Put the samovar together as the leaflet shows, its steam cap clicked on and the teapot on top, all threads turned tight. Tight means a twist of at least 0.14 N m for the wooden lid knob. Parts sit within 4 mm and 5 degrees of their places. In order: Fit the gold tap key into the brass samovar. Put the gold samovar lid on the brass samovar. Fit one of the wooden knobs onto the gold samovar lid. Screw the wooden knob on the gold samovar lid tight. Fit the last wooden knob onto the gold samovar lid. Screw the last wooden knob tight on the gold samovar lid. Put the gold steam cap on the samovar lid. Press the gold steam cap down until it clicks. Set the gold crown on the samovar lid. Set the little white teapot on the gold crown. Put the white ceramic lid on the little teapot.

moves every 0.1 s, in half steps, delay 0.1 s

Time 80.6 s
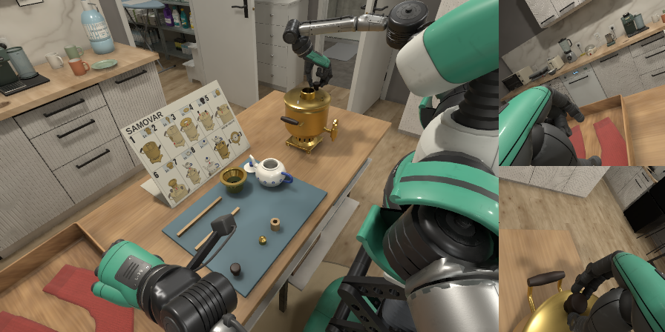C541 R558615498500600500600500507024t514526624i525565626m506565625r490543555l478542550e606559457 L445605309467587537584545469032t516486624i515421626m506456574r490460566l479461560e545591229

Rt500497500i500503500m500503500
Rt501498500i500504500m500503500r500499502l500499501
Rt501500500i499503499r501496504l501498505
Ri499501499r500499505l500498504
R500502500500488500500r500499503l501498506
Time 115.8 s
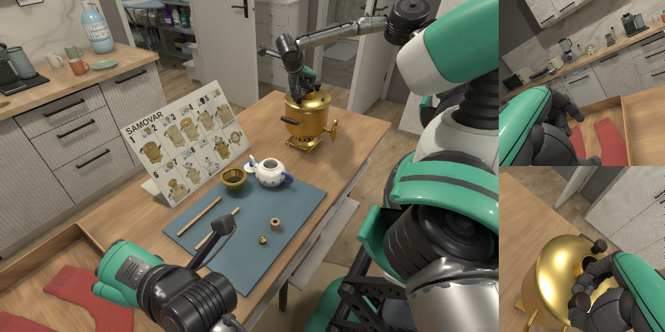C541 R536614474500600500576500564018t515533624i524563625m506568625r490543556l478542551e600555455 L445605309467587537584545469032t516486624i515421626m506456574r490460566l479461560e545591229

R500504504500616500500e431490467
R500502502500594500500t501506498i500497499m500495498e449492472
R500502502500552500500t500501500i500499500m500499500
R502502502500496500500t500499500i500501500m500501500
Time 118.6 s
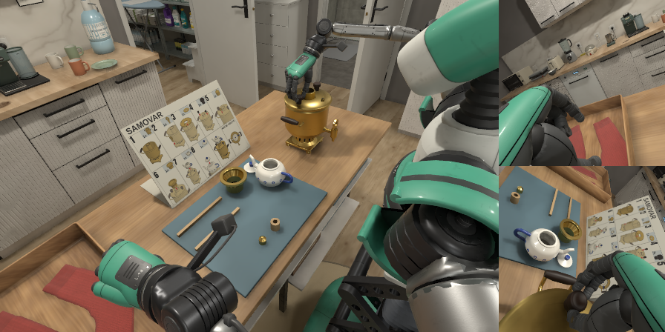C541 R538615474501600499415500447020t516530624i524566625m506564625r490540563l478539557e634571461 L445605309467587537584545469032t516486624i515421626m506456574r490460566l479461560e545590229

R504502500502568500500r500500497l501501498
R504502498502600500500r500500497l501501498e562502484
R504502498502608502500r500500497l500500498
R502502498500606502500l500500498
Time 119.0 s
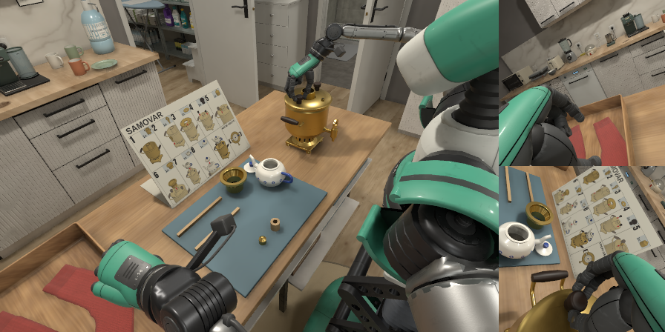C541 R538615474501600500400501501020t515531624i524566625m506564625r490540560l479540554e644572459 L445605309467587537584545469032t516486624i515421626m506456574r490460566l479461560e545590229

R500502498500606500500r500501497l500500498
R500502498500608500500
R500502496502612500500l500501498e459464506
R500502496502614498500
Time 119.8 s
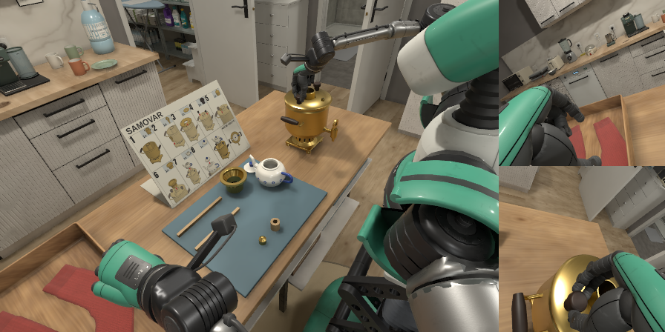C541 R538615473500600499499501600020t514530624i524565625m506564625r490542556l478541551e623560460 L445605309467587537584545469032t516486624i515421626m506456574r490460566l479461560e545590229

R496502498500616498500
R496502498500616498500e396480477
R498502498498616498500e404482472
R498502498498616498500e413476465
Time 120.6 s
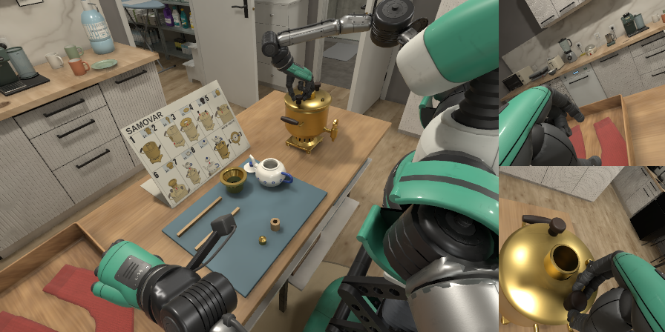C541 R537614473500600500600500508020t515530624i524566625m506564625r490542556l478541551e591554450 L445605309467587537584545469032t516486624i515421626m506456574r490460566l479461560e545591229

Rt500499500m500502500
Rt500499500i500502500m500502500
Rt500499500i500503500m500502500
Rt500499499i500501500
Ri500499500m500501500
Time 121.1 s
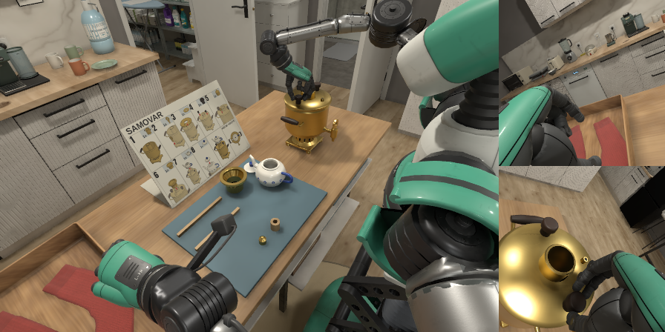C541 R537614473500600500600500506026t515527624i524569625m506567625r490542556l478541551e590555450 L445605309467587537584545469032t516486624i515421626m506456574r490460566l479461560e545591229

R500502500500490500500
R502502500500450500500t500499500m500502500r500499501l500499501e522478500
R502500500500410500500r501497503l500499504
R504498500500388500500t500498501i500501500r500499506l500499503e564462507
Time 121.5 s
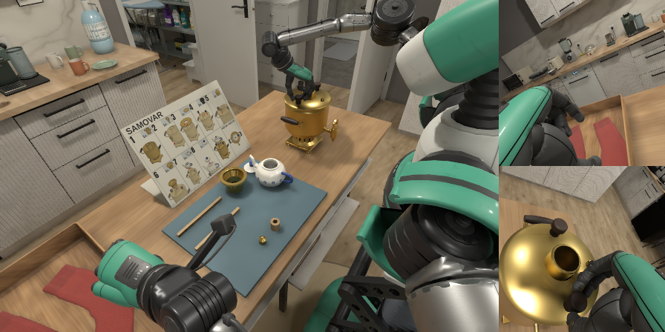C541 R537614473501600499593500537027t515526624i524567625m507569625r490541557l478540552e594552451 L445605309467587537584545469032t516486624i515421626m506456574r490460566l479461560e545590229

R504498500500384500500r500499505l501499506
R502498500500384500500l501499504
R500500500500386500500r500500502l501499504
R500504500500386500500r500500502e607540533
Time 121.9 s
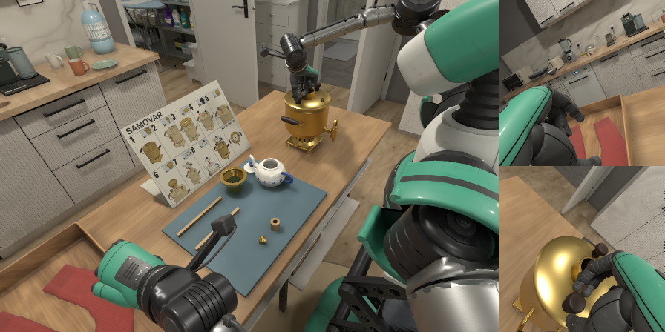C541 R537614473501600499537500593029t515525624i524568625m507569625r490540563l479539558e611549454 L445605309467587537584545469032t516486624i515421626m506456574r490460566l479461560e545590229

R502502500500384500500r500500502
R504502500500384500500r500500502
R502500500500386502500r500500502
R502504500498386502500
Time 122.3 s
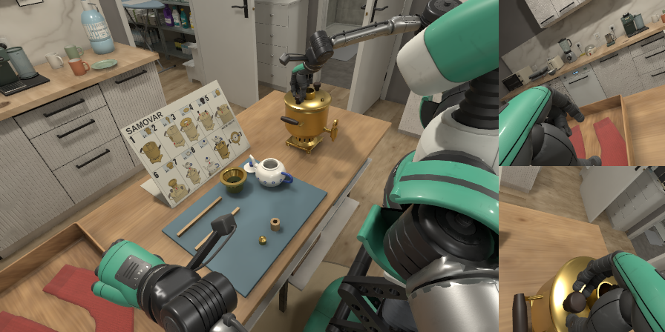C541 R537614473501600500458501591029t515525624i524568625m507569625r490540565l479539559e633561459 L445605309467587537584545469032t516486624i515421626m506456574r490460566l479461560e545590229

R502504502498386500500
R502504502500388500500e553538494
R502504504500392502500
R502504504498396502500
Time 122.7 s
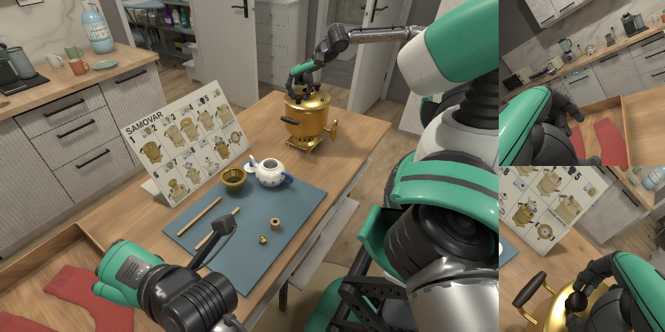C541 R538614473501600501406501535029t515525624i524568625m507569625r490540566l479539559e644570458 L445605309467587537584545469032t516486624i515421626m506456574r490460566l479461560e545590229

R502504504496400500500t500501500m500499500
R500506502498398500500t500506500i500496500m500495500
R500506502498392500500m500499500
R498504502498412502500t500505500i500501500
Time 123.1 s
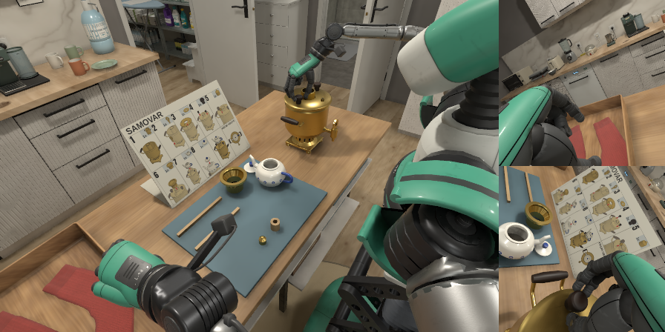C541 R538615473501600500406501465023t515529625i524566625m506567626r490540566l479539559e638571460 L445605309467587537584545469032t516486624i515421626m506456574r490460566l479461560e545590229

R498502500498452502500t500505500
Rt500505499i499498500m500496499
Rt501509497i499494499m500493498r500501498l500501498
Rt501513495i499491498m499491497r500500497l501500497
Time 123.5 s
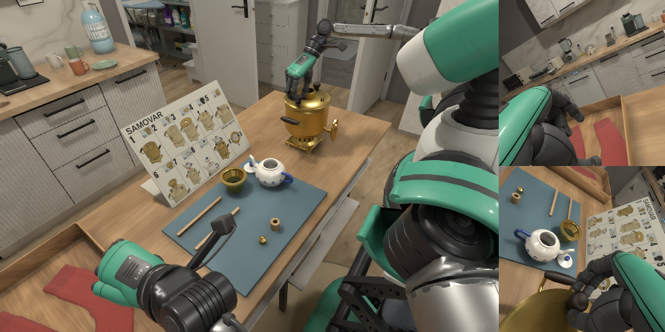C541 R538614473500600499416500446021t515531625i524566625m507567625r490540565l479539559e634570461 L445605309467587537584545469032t516486624i515421626m506456574r490460566l479461560e545590229

Ri499493498l501500497
R500502502502508500500t501513496r500500497l501500497
R502502500502544500500r500500497
R504504498500582498500l500500498
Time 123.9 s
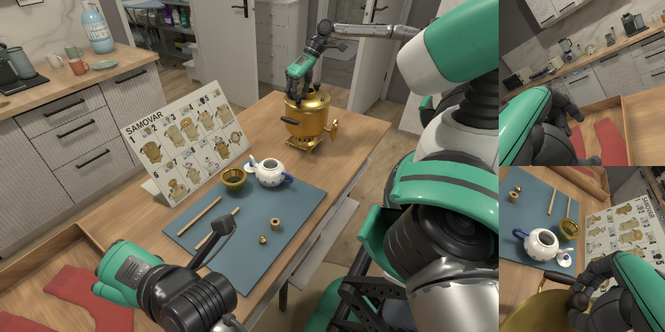C541 R538615474501600500410501456019t515531624i524565625m506566625r490540561l479539555e637571461 L445605309467587537584545469032t516486624i515421626m506456574r490460566l479461560e545590229

R504504496500602500500r500500497l500500498
R502504496500604500500
R500504496500602500500r500501497l500501498e519492492
R498504498500604500500
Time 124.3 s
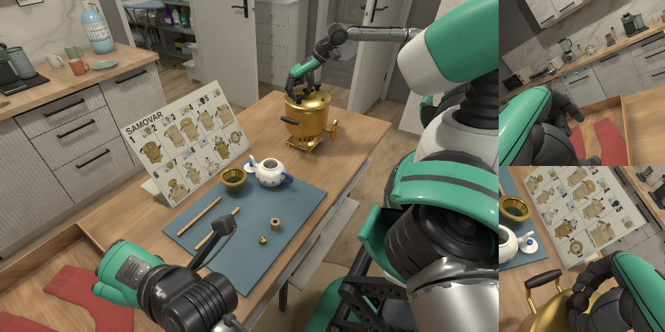C541 R538615473501600499403501524019t514531624i524565625m506566625r490540558l479540553e645572458 L445605309467587537584545469032t516486624i515421626m506456574r490460566l479461560e545590229

R498504498502608500500
R498504496502614498500
R498504498500616498500t503513496r500501499l500501499
R498504500500618498500
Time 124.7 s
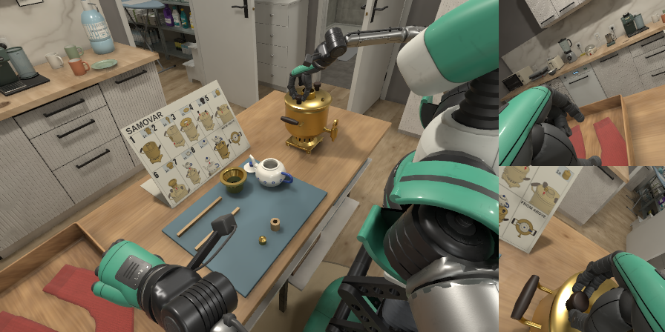C541 R538615472501600498447502585019t514531624i524565625m506566625r490541557l479541552e636566460 L445605309467587537584545469032t516486624i515421626m506456574r490460566l479461560e545591229

R498504500500618498500
R496504500500618498500r499501499e386456492
R496504502500618498500e385462484
R496504502500618498500
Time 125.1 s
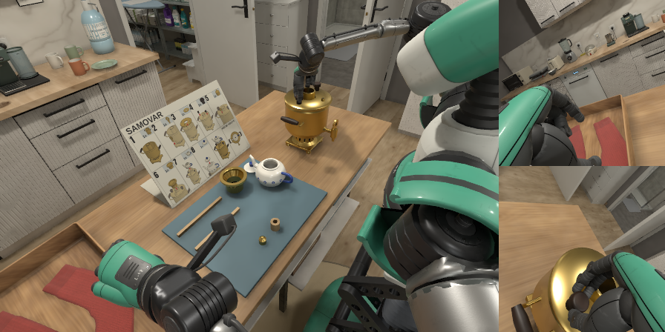C541 R537615473500600498525502597019t515531624i524565625m506566625r490542556l478541551e615558459 L445605309466587537584545469032t516486624i515421626m506456574r490460566l479461560e545590229

R498504502500616498500e400482475
R498504502500616498500e407474466
R498504502500618498500e415480465
R498504502500618498500e425494468
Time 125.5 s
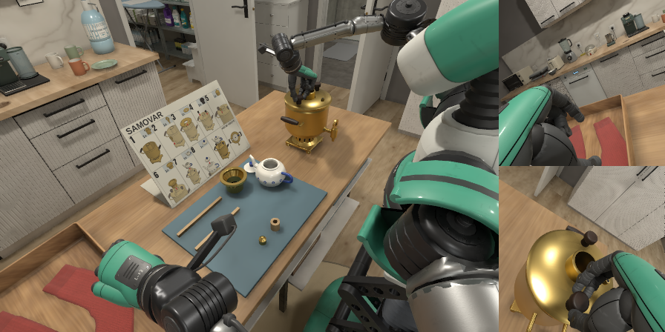C541 R537615473499600500588501548019t515531624i524565625m506566625r490542556l478541551e597555453 L445605309467587537584545469032t516486624i515421626m506456574r490460566l479461560e545590229

R498504502498596498500t501507498i499497499m500496499e447496472
R500502502498552500500t500501500i500499500m500499500
R500502500500516500500t500499500i500501500m500501500
Rt500498500i500502500m500501500
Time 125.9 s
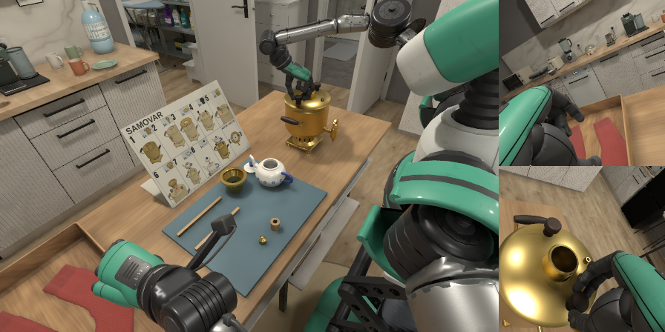C541 R537615474500600499600500506022t514530624i524566625m506567625r490542556l478541551e590555450 L445605309467587537584545469032t516486624i515421626m506456574r490460566l479461560e545590229

Rt500498500i500502500m500502500
hold
hold
Rt500498500m500499500r500499502l500499502
R500502500500480500500t501497500m501500500r500498506l501498505
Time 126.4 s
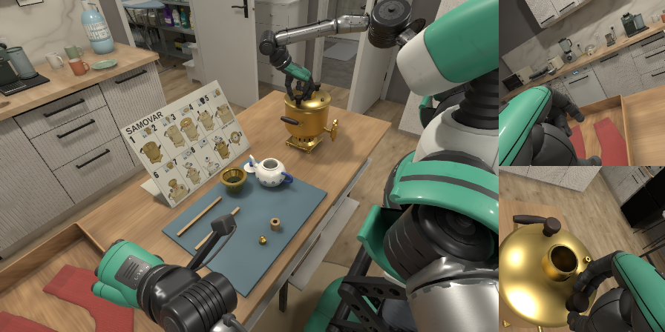C541 R537615474500600500600500506025t514528624i524568625m506569625r490542556l478541551e590555450 L445605309467587537584545469032t516486624i515421626m506456574r490460566l479461560e545590229

R502500500500438500500i500501500l500499504
R502498498500402500500e552468507
R504496496500386502500r500500502l500500502
R504498496500384500500r500500502e581472513
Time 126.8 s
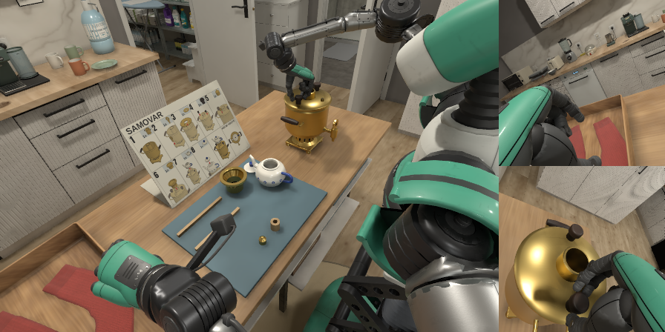C541 R537614473500600499580500560028t515525624i524568625m507569625r490540562l478540556e599550452 L445605309467587537584545469032t516486624i515421626m506456574r490460566l479461560e545590229

R504500498500384500500
R502502500500384500500r500500502l501500502
R502504500498384500500r500500502e609546534
R502502500500386500500r500500502
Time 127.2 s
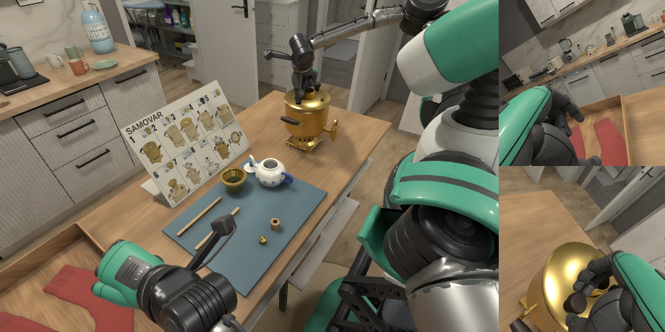C541 R537614473501600498511502599028t515525624i524569625m507569625r490540565l479539558e618552456 L445605309467587537584545469032t516486624i515421626m506456574r490460566l479461560e545590229

R504502502500386500500l500500501
R502502500500386500500
R502504500500384500500
R502504502500386502500
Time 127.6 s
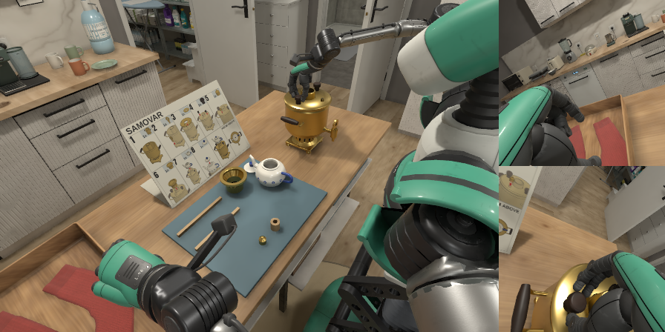C541 R537614473502600499436502577028t515525624i524569625m507569625r490540566l478539559e638565459 L445605309467587537584545469032t516486624i515421626m506456574r490460566l479461560e545590229

R504502504498390502500
R504504504498394502500e523522496
R500504502498398502500
R500506502498400500500t500501500i500499500m500498500
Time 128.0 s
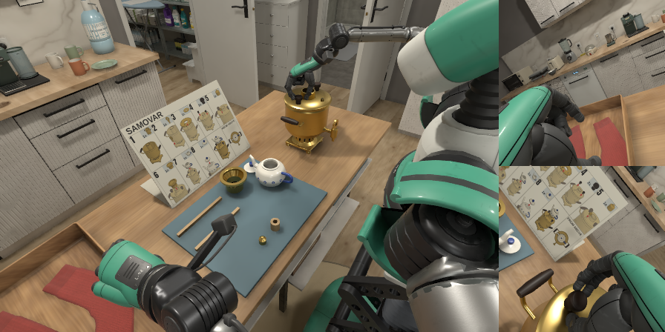C541 R538614473501600500401501513029t515525624i524569625m507569625r490540566l478539559e644571458 L446605309467587537584545469032t516486624i515421626m506456574r490460566l479461560e545591229

R500506502498396500500t500504500i500496500m500495500
R500506504498394500500
R498504502498424502500t500504500i500501500m500501500
R498504500500464502500t500504500
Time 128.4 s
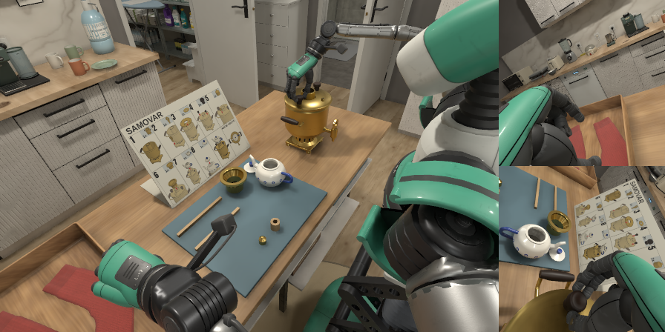C541 R538615474501600500414501450023t515528624i524567625m507565625r490540566l478539559e635571461 L445605309467587537584545469032t516486624i515421626m506456574r490460566l479461560e545591229

Ri500498500m500497499
R502502498t500508498i499494499m499493498r500501498l501500498
Rt501512496i499492498m499491497r500500497
R502502500500516498500t501512496m500493498l501500497
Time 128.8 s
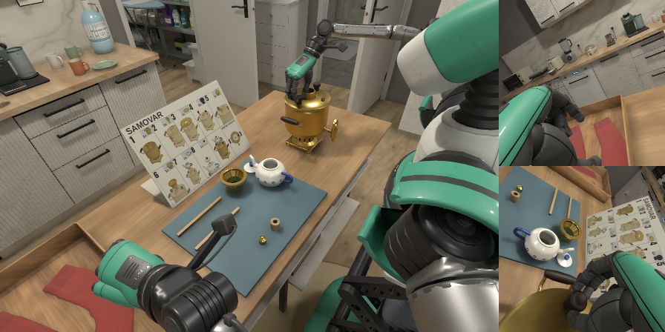C541 R538615474500600500415500447020t515530624i524566625m506564625r490541564l479540558e634571461 L445605309467587537584545469032t516486624i515421626m506456574r490460566l479461560e545591229

R502502502498558498500t502513496i499493498m500493498r500500497
R504502500498594500500r500500497l501500498
R504502498500606502500i499493499l500500498
R504502496500604502500r500500497l500500498e535498488
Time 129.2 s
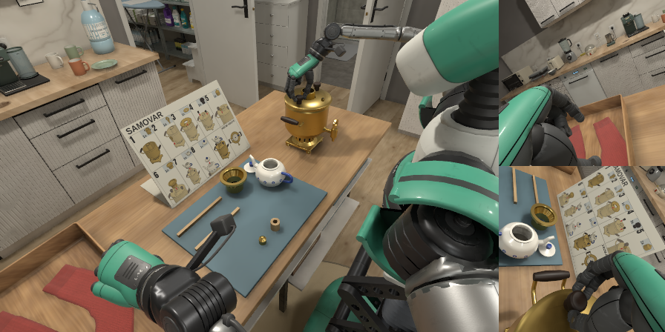C541 R538615474501600499400501496019t515530624i524566625m506564625r490540561l479540555e643572459 L445605309467587537584545469032t516486624i515421626m506456574r490460566l479461560e545591229

R500502498500604500500
R500502498500606500500r500501497l500501498
R500502498500610500500
R500502498500614498500e441456508
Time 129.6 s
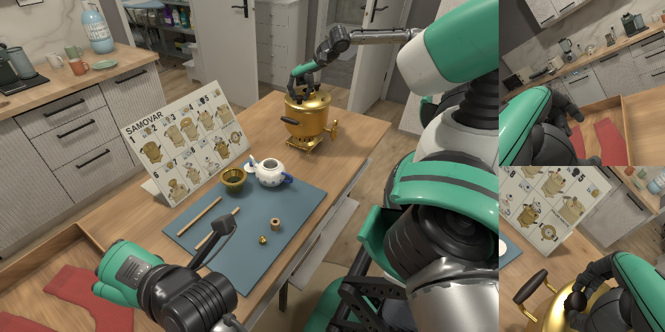C541 R539615473500600498423501564019t515530624i524566625m506564625r490541558l478540553e643570459 L445605309467587537584545469032t516486624i515421626m506456574r490460566l479461560e545591229

R498502498500616498500r500501498l500501498
R496502498502616498500e399438501
R496502498502618498500
R498502498500618498500m500494498r500502499e385452488
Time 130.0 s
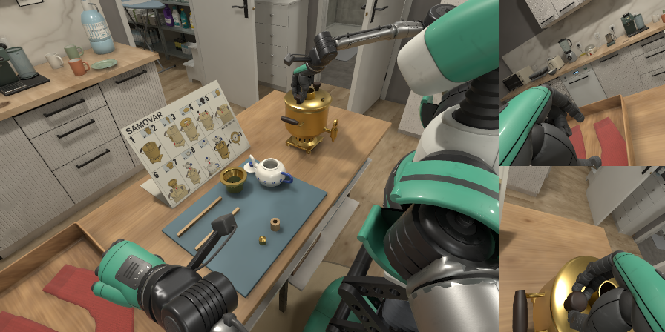C541 R538615473499600499493501600019t515530624i524565625m506563625r490542556l478541551e625560459 L445605309467587537584545469032t516486624i515421626m506456574r490460566l479461560e545590229

R498504498500618498500
R496502498500618498500
R496502498498616496500e400488475
R496502500498616498500e411482468
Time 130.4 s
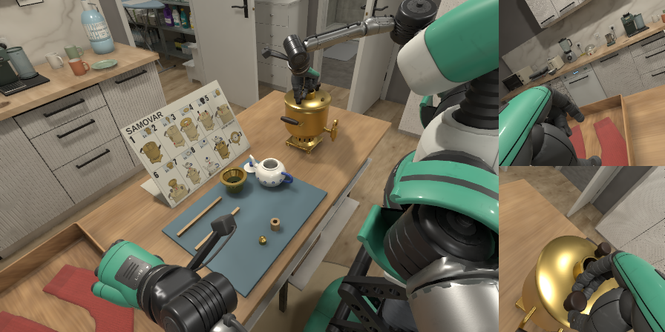C541 R538615473499600500568501574019t515530624i524565625m506564625r490543555l478541551e604556456 L445605309467587537584545469032t516486624i515421626m506456574r490460566l479461560e545590229

R496502500498616498500e421484466
R498502500500614500500t502511497i499494498m500495498e431490469
R498502500500580500500t501505499i500498499m500498499
R500500500500536500500t500499500i500501500m500501500
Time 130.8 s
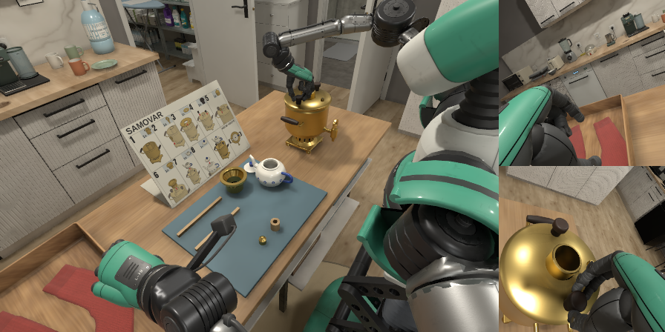C541 R537615473500600500600500509020t515530624i524566625m506564625r490543555l478541551e591555450 L445605309467587537584545469032t516486624i515421626m506456574r490460566l479461560e545590229

R502502500t500499500i500501500m500501500
Rt500498500i500502500m500502500
Rt500498500i500503500m500502500
R500502500m500503500
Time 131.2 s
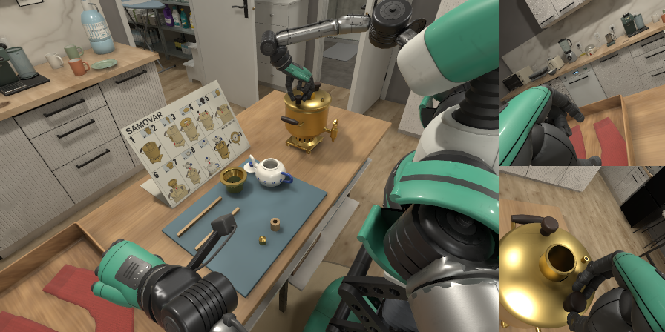C541 R537615473500600500600500506026t514527624i524569625m506567625r490543555l478541551e591555450 L445605309467587537584545469032t516486624i515421626m506456574r490460566l479461560e545590229

Ri500501500
R500502500500496500500t500499500m500502500r500499502l500499501
R502500500500464500500r500498506l501498505
R502500500500420500500t501499500r500498504l500499504e540472504
R504498500500392500500r500497504l501498504
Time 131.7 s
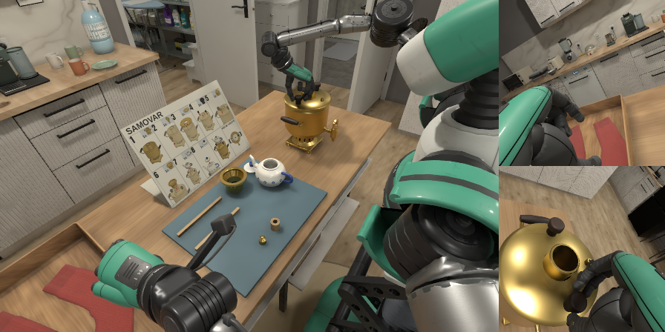C541 R537615473500600500595500531028t514526624i524569625m506569625r490541560l478540554e594553451 L445605309467587537584545469032t516486624i515421626m506456574r490460566l479461560e545590229

R504498500500386500500r500498504l500499504e573468510
R504500500500386500500t500499500
R502500500500384500500l500501503
R500502500500384500500r500500502l501500502e606522527
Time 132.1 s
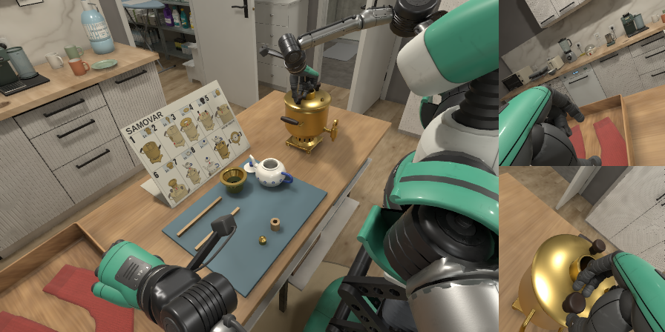C541 R538614473500600499543501590029t515525624i524569625m506569625r490539564l478539558e610550454 L445605309467587537584545469032t516486624i515421626m506456574r490460566l479461560e545591229

R500502500500384500500l501500501e611554532
R502502500500384500500r500501501
R504502502500386500500r500501501
R502502500498386502500
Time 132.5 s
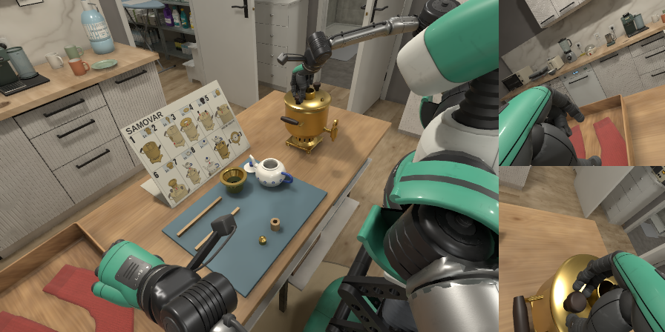C541 R538614473501600499464501593029t515525624i524569625m506569625r491540565l479539560e631561459 L445605309467587537584545469032t516486624i515421626m506456574r490460566l479461560e545590229

R502504500498384502500e583550495
R502504502500388500500
R502504504500392502500
R502504504498396502500i499500500
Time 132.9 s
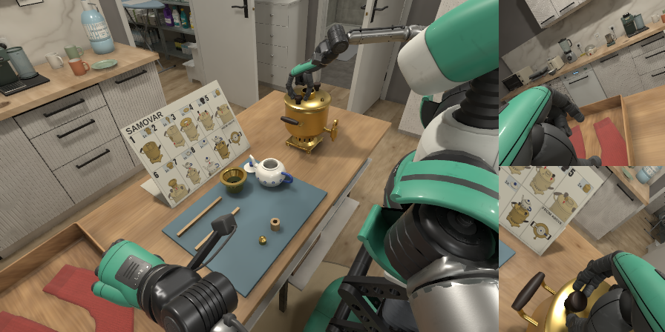C541 R538614473501600500409501540029t515525624i524569625m506569625r491540566l479539560e644570458 L446605309467587537584545469032t516486624i515421626m506456574r490460566l479461560e545590229

R500506504498398500500
R500506502498396500500t500504500i500496500m500496500
R500506502498392500500i500495500m500499500
R500504502498402502500t500504500i500495500
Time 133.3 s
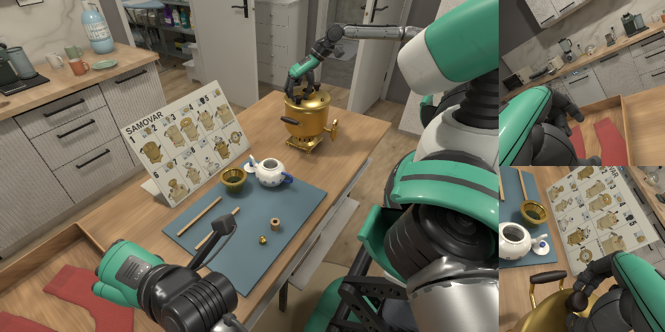C541 R538615474501600499405501470025t515527624i524567626m506567625r491540566l479539560e639571460 L445605309467587537584545469032t516486624i515421626m506456574r490460566l479461560e545590229

R498504500500440502500t500504500i499500500m500502500
Rt500501500i500501500
R502502500500498500500t500504499i500497499m500497499
Rt501509497i500493498m500494498r499500497l500500498
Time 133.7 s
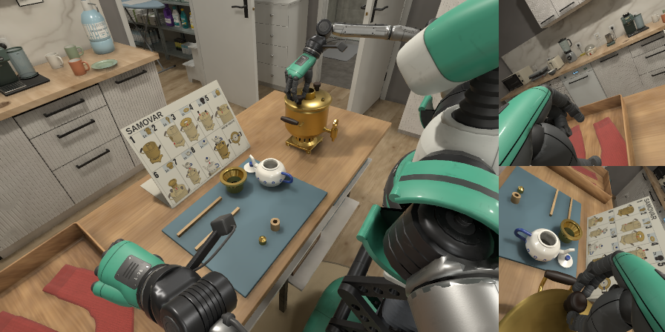C541 R538615474501600499416500446024t515529624i524567626m506568625r491540566l479539560e634571461 L445605309467587537584545469032t516486624i515421626m506456574r490460566l479461560e545590229

R500504500500504500500t501513496i499491498m500492498
R500504500500536498500r500500497l501500497
R500504498500576498500t501512497r500500497
R500504498502600500500t502512497l501501497
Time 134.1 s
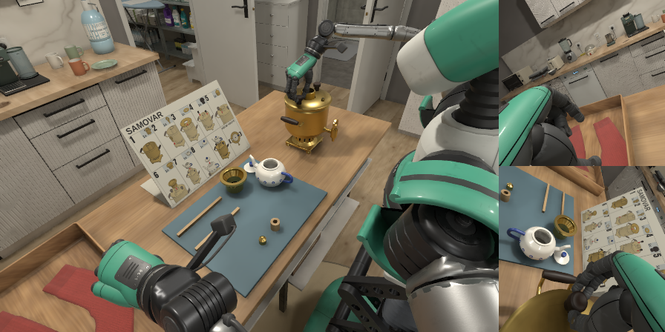C541 R538615474502600499405501468020t514530624i524565625m507565624r490540562l479539557e639572460 L445605309467587537584545469032t516486624i515421626m506456574r490460566l479461560e545590229

R500504496502602502500r500500497
R500504498500602502500r500500497l500500498e523494490
R498504498500604500500l500500498
R496504498500608500500t504512496r500501497l500500498
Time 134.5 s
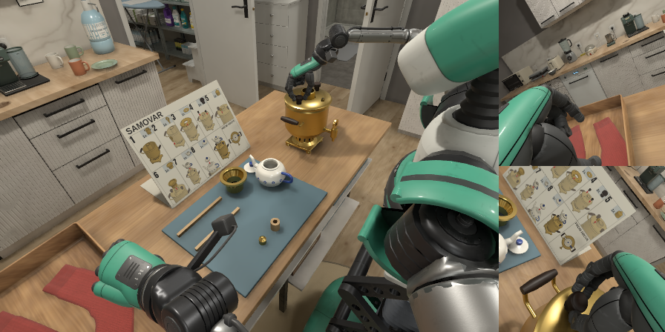C541 R538615473500600499407501538020t513530624i524565625m507565625r490540559l479539554e645571458 L446605309467587537584545469032t516486624i515421626m506456574r490460566l479461560e545591229

R496504498500612500500
R496504498500614500500e429450507
R496504500500616498500t505512497r499501499l500501499
R496504500500618498500e392438497
